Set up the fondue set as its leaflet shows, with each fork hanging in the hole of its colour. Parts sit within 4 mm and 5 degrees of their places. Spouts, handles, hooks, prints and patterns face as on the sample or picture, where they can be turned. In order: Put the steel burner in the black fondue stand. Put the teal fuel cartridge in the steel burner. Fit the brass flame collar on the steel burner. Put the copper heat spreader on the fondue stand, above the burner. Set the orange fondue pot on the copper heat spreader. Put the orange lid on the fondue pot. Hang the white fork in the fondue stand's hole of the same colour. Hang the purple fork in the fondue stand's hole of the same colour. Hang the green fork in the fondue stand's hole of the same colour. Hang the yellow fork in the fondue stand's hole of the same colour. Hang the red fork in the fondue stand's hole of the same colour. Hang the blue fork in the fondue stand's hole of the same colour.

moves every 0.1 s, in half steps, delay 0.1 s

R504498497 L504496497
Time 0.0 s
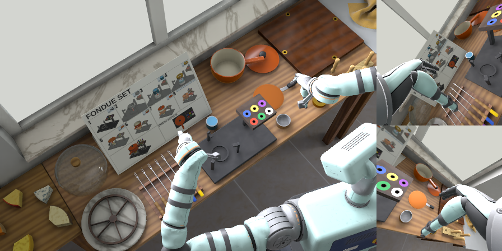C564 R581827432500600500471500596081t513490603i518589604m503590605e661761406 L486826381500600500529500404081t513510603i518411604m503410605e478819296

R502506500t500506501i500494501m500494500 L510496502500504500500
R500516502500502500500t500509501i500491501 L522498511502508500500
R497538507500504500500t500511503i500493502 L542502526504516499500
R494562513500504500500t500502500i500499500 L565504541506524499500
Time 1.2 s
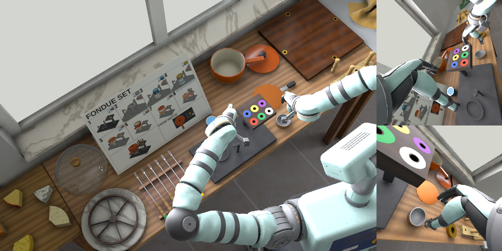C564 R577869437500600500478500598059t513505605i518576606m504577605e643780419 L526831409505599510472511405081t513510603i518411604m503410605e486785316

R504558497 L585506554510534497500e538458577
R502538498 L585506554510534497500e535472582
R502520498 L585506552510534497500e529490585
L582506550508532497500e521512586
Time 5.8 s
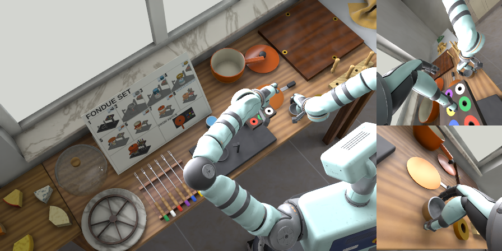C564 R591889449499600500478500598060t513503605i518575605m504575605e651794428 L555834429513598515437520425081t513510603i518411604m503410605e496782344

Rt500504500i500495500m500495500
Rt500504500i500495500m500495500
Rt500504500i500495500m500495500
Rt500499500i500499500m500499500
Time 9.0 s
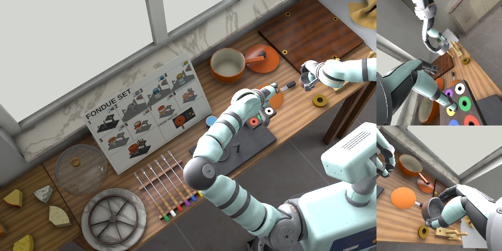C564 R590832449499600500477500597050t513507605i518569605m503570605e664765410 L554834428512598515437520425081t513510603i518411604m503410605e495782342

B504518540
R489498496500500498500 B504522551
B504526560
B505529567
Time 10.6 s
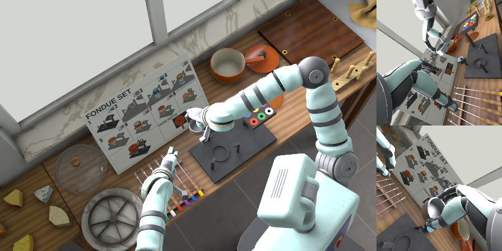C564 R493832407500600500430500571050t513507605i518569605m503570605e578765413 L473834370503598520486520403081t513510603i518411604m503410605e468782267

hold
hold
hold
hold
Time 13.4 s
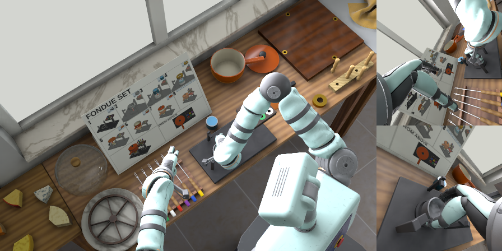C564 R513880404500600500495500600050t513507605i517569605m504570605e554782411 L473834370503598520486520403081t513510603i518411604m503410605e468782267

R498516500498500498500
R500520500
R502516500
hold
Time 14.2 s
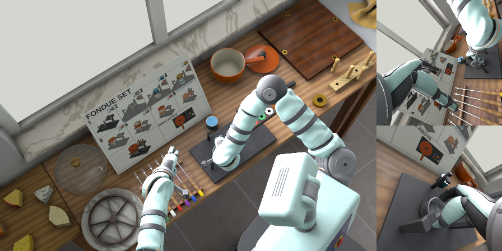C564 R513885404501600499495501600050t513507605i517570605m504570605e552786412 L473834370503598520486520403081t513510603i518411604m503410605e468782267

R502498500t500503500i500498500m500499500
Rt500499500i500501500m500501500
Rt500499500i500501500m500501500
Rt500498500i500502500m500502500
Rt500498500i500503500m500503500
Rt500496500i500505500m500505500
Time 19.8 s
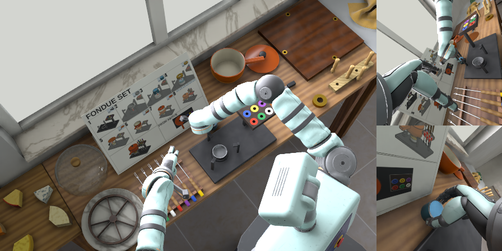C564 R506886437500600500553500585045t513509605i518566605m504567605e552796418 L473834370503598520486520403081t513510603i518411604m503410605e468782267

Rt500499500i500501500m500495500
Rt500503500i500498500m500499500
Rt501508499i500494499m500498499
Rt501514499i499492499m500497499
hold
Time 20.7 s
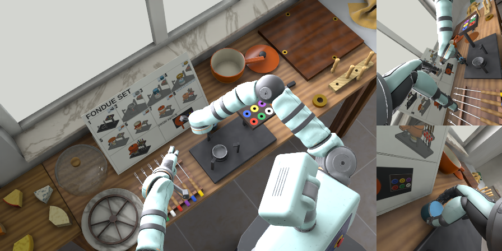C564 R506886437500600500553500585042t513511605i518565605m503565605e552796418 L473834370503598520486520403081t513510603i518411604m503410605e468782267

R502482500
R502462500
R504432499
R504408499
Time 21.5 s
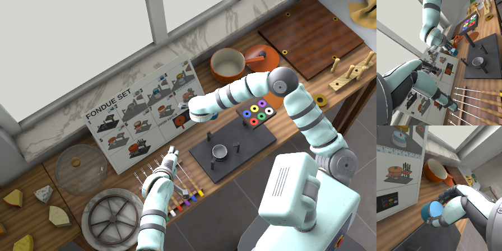C564 R507856434499600500555501583041t512511604i518565605m503565605e560777413 L473834370503598520486520403081t513510603i518411604m503410605e468782267

R515438429500524498500
R518464408500532500500
R519496400500534500500
R520524404500532498500
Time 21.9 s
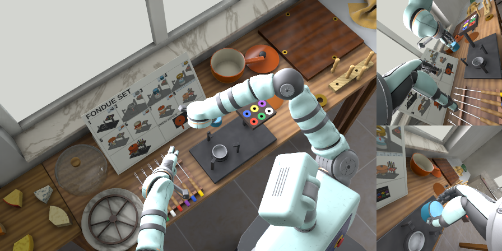C564 R510848416499600501572500569041t512511604i518565605m503565605e560771406 L473834370503598520486520403081t513510603i518411604m503410605e468782267

R517552425500526498500
R512570448498520500500
R508580472498510500500
R506580489
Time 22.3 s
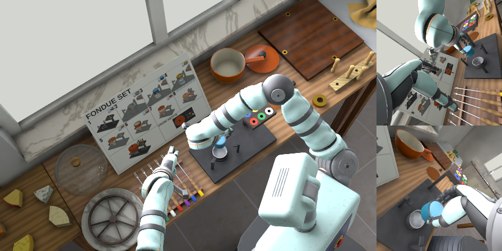C564 R513863404500600501581500558041t512511604i518565605m503565605e552779406 L473834370503598520486520403081t513510603i518411604m503410605e468782267

R506562497
R504540499
R504516499
hold
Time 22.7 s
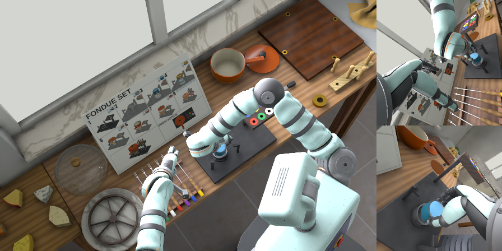C564 R513873404500600500581500558041t512511604i518565605m503565605e549785408 L473834370503598520486520403081t513510603i518411604m503410605e468782267

R502498500500502500500
R502498500
hold
hold
R504504501t502513499
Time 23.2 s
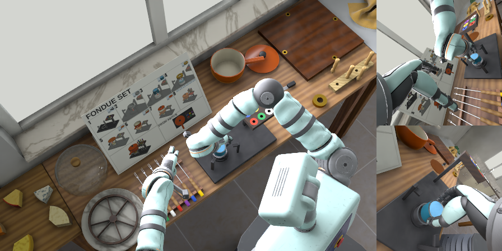C564 R513873404500600500582500558041t512511604i518565605m503565605e549785408 L473834370503598520486520403081t513510603i518411604m503410605e468782267

R504510501
R504514501
R504516499
R502518500
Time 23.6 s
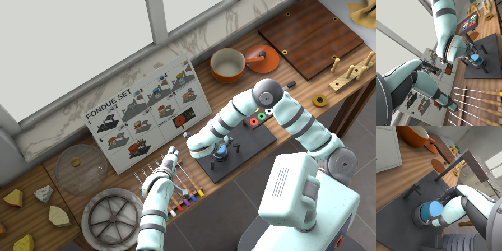C564 R513876404500600500582500558042t513511605i518565605m503565605e548788409 L473834370503598520486520403081t513510603i518411604m503410605e468782267

R502518500
R502514500
R502510500
R504506499
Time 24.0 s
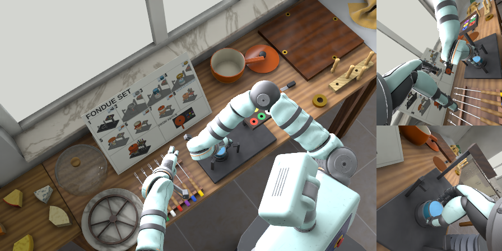C564 R513880404500600500582500558042t513511605i518565605m503565605e547791409 L473834370503598520486520403081t513510603i518411604m503410605e468782267

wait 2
Rt500510499i499493499m500497499
Rt500503500i500498500m500499500
Rt500499500i500501500m500501500
Rt500499500i500501500
Rt500499500i500502500m500502500
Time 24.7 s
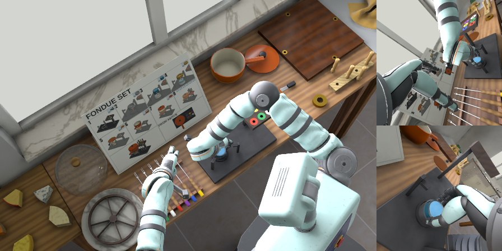C564 R513881404500600500582500558045t513508605i518566606m503566605e547791409 L473834370503598520486520403081t513510603i518411604m503410605e468782267

Rt500498500i500503500m500503500
Rt500495500i500507500m500508500
Rt500490500i500511500m500514500
R502498500t500493500m500511500
Rm500505500
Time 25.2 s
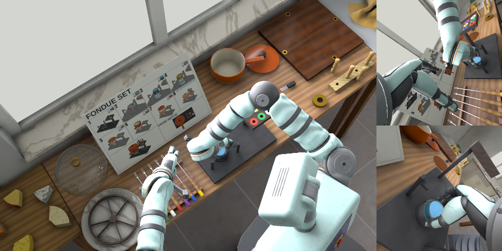C564 R513881404500600500582500558062t513502605i518575606m503576605e547791409 L473834370503598520486520403081t513510603i518411604m503410605e468782267

Rt499500500
Rm500499500
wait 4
R502492500
R502478500
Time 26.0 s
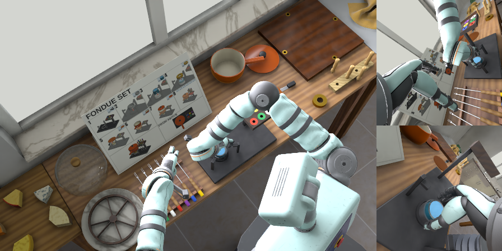C564 R513881404500600500582500558065t513500605i518578606m503578605e547791409 L473834370503598520486520403081t513510603i518411604m503410605e468782267

R504462499
R504432499
R504406501
R513394504500502500500
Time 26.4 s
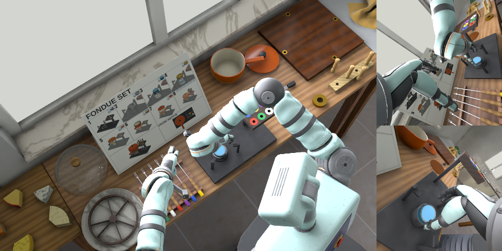C564 R513867404500600500582500558065t512500605i518578606m503578605e551781408 L473834370503598520486520403081t513510603i518411604m503410605e468782267

R522392509500506500500
R535398517500510500500
R550406525500516500500
R568424534500522498500
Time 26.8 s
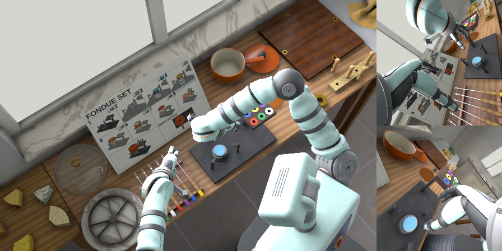C564 R520844408499600500586501551065t512500605i518578606m503578605e565767407 L473834370503598520486520403081t513510603i518411604m503410605e468782267

R583446542500526498500e580482532
R592470549500530498500e585508556
R599486552500532498500e589516555
R601496551502532498500e590522549
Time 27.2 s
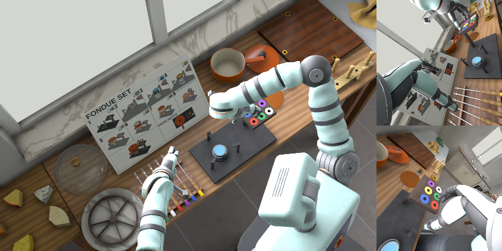C564 R539836418499600500595501531065t512500605i518578606m503578605e585766417 L473834370503598520486520403081t513510603i518411604m503410605e468782267

R601500551502532498500e591526541
R601502551500532498500e594534534
R599506550500532498500e594542530
R596516548502532498500e586546523
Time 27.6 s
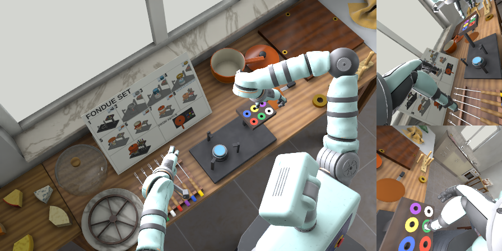C564 R561837430499600499600501508065t512500605i518578606m503578605e608774425 L473834370503598520486520403081t513510603i518411604m503410605e468782267

R594528548502530498500e582550518
R590544545502528498500e575558515
R585556542502526498500e569562512
R583562540502526498500e562562507
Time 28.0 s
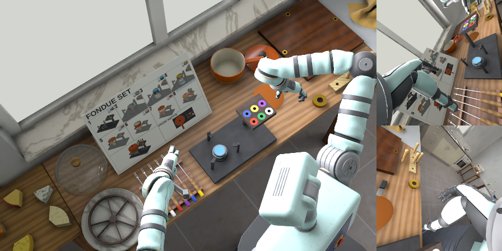C564 R580847440499600499599501486065t512500605i518578606m503578605e626786428 L474834370503598520486520403081t513510603i518411604m503410605e468782267

R583564540502526498500e555560502
R581564540502526498500e552554496
R581564540502526498500e545542491
R581564540502526498500e535534493
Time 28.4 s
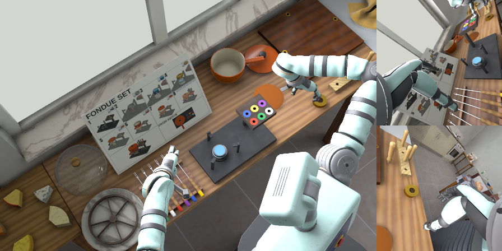C564 R597861450499600499594501467065t512500605i518578606m503578605e638798427 L474834371503598520486520403081t513510603i518411604m503410605e468782267

R581562538502524500500
R578562537502524500500
R570560534502522498500
R548550521502514498500
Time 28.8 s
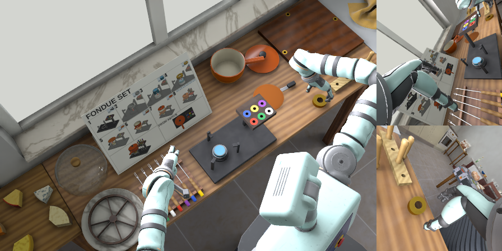C564 R614876458499600499587500450065t512500605i518578606m503578605e643802426 L474834370503598520486520403081t513510603i518411604m503410605e468782267

R524534511502508500500
R510516502
hold
hold
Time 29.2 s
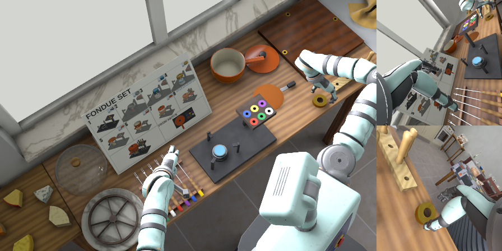C564 R617881460499600499585500447065t512500605i518578606m503578605e642803427 L473834371503598520486520403081t513510603i518411604m503410605e468782267

hold
hold
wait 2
R497496496
hold
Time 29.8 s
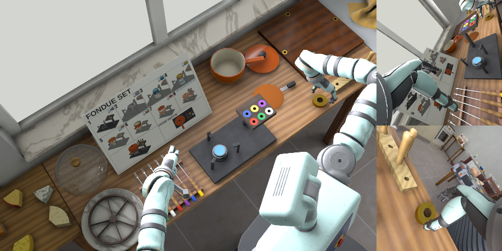C564 R617881460500600500585500447065t512500605i518578606m503578605e642803427 L474834371503598520486520403081t513510603i518411604m503410605e468782267

hold
hold
R499508496
R499520496502500500500
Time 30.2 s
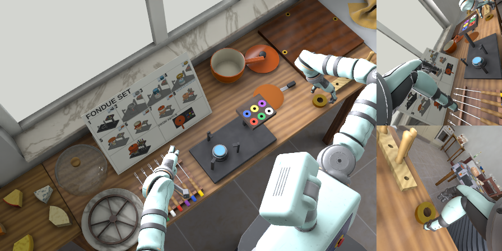C564 R617882460500600500585500447065t512500605i518578606m503578605e641803427 L474834371503598520486520403081t513510603i518411604m503410605e468782267

R500528498
R500530498
R502528498
R502522498
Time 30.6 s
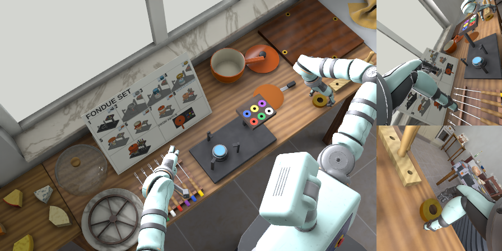C564 R617889460500600500585500447065t512500605i518578606m503578605e638804429 L473834371503598520486520403081t513510603i518411604m503410605e468782267

R502510498
R499500496
hold
hold
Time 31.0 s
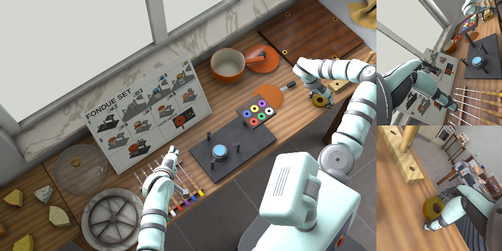C564 R617891460500600500585500447065t512500605i518578606m503578605e637804430 L474834371503598520486520403081t513510603i518411604m503410605e468782267

Rt500501500i500498500m500497500
Rt500503500i500496500m500495500
Rm500495500
Rt500503500i500496500m500495500
Rt500503500i500496500m500495500
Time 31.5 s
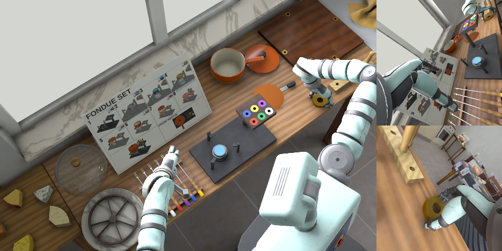C564 R617891460500600500585500447058t513503605i518574606m503573605e637804430 L474834371503598520486520403081t513510603i518411604m503410605e468782267

Ri500496500m500495500
Rt500503500i500496500m500495500
Rt500498500i500499500m500495500
Rt500503500i500499500m500499500
Rt500509500i500496500m500499500
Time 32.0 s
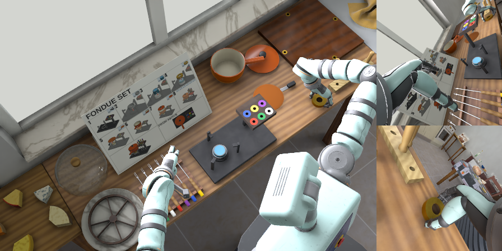C564 R617891460500600500585500447053t513503605i518571606m503568606e637804430 L474834371503598520486520403081t513510603i518411604m503410605e468782267

Rt501514499i499493499m500498499
hold
Rt500512499i500491499m500494499
hold
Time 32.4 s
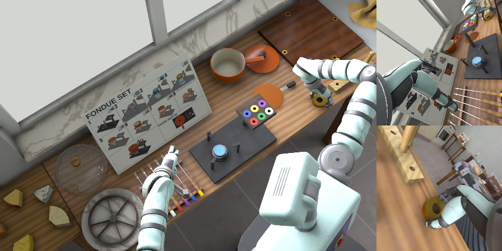C564 R617891460500600500585500447050t513506605i518570605m503569605e637804430 L474834371503598520486520403081t513510603i518411604m503410605e468782267

hold
R500480498
R495460495500498500500
R479440485500494500500
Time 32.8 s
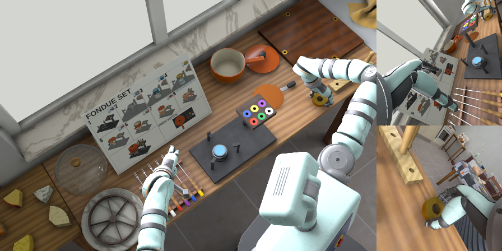C564 R616887460500600500585500448050t513506604i518569605m503568605e639803429 L474834371503598520486520403081t513510603i518411604m503410605e468782267

R460424476500488500500
R443422468500482498500
R434426464500478498500
R430428462500478500500
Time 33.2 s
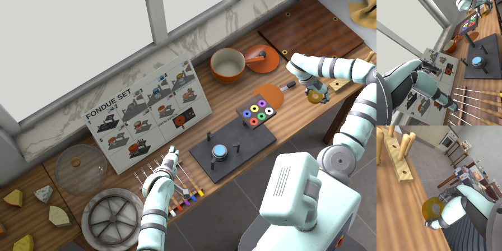C564 R605871454500600501591500459050t513506604i518569605m503568605e641801427 L474834370503598520486520403081t513510603i518411604m503410605e468782267

R429428460498478500500
R431428460498476500500
R429428460500476500500
R429428460500478500500
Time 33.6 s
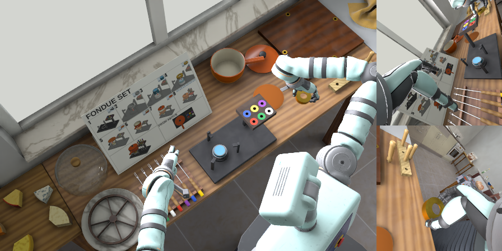C564 R589856445500600501597500476050t513506604i518569605m503568605e634797430 L474834371503598520486520403081t513510603i518411604m503410605e468782267

R429428460498478500500e441458511
R427430460498476500500e432444504
R427436459500476500500e427438497
R422448455500476500500e420448496
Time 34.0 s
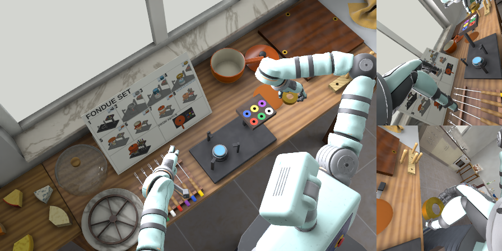C564 R573841436500600501600500494050t513506604i518569605m503568605e620786430 L473834371503598520486520403081t513510603i518411604m503410605e468782267

R416462454498474500500e412454493
R412478453498472500500e408466494
R410488451500470502500
R410496451500470502500
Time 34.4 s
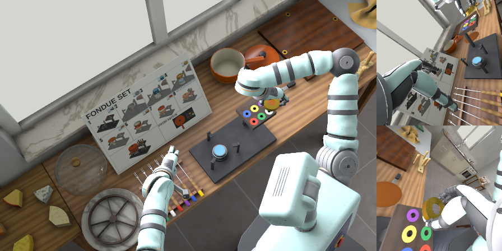C564 R554836426500600501599499515050t513506604i518569605m503568605e600778428 L473834370503598520486520403081t513510603i518411604m503410605e468782267

R407500449498470502500
R407502449498470502500
R410504451498470502500
R414518452498470500500
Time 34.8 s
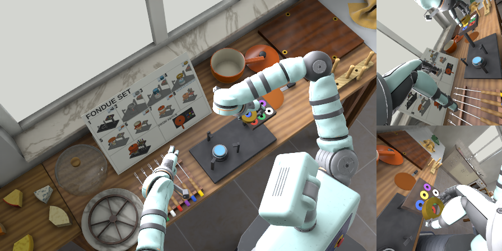C564 R533837415500600501593499537050t513506604i518569605m503568605e579776423 L473834370503598520486520403081t513510603i518411604m503410605e468782267

R416536456498472502500
R430558462498478502500
R445576470500482502500
R458586478500486502500
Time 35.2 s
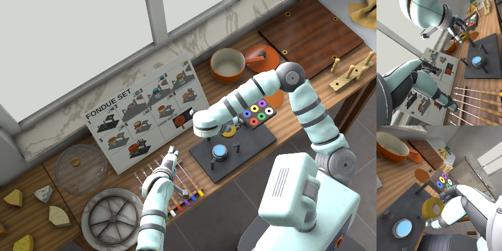C564 R517849406501600501585499553050t513506604i518569605m503568605e561783418 L473834370503598520486520403081t513510603i518411604m503410605e468782267

R472588486498490502500
R487588492499494504500e470572513
R495582497e478572515
R500564500498498502500
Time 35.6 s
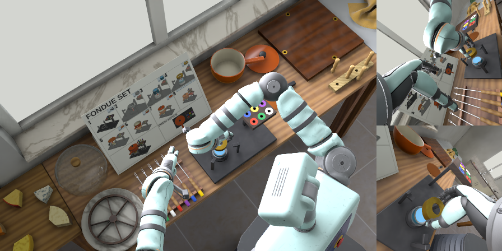C564 R513868403500600501582500558050t513506604i518569605m503568605e553798420 L473834370503598520486520403081t513510603i518411604m503410605e468782267

R502540500t501513500i499492500m501495499
R504520499
hold
hold
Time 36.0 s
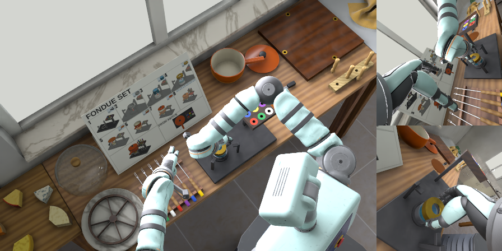C564 R513874403500600500581500558050t513506605i518569606m504568605e552802421 L473834370503598520486520403081t513510603i518411604m503410605e468781267

hold
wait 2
R504498501
R506498501
hold
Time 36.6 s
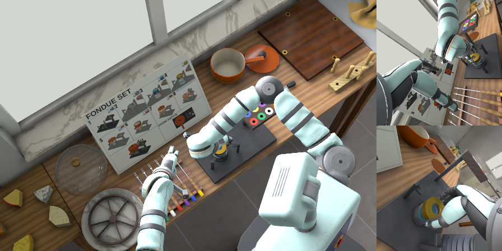C564 R513874404500600500581500558050t513506605i518569606m504568605e553802421 L473834370503598520486520403081t513510603i518411604m503410605e468781267

hold
hold
R504504497502500500500
R506512497504500501500
R506516499
